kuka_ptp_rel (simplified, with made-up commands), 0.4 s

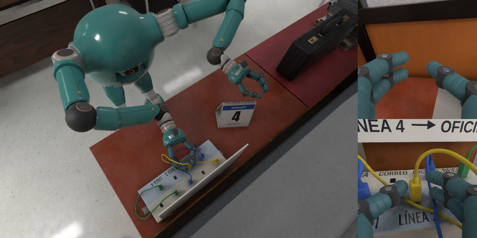R joints 137 41 -111 107 17 -89 -152, 683 -31 69, 99 -8 -14, -7 -99 8, 24, tips 0 -20 145, 12 19 147, -12 22 146. L joints 157 101 -127 135 11 -73 -173, 613 357 162, 95 28 -14, 26 -95 -15, 22, tips 0 20 145, 12 -19 146, -12 -19 147. Torso joints 272. Base. Camera 839 -189 844, -38 27 -89, 54 84 2

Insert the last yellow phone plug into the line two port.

R: PTP_REL {A1 2.19, A2 1.01, A3 1.38, A4 7.00, A5 2.24, A6 -5.59, A7 0.20}
R: GRIP(7.6)
R: SET_thumb({thumb_x 0.0, thumb_y 10.3, thumb_z -3.5})
R: SET_index({index_x 0.0, index_y -8.1, index_z -2.0})
R: SET_middle({middle_x 0.0, middle_y -7.9, middle_z -2.0})
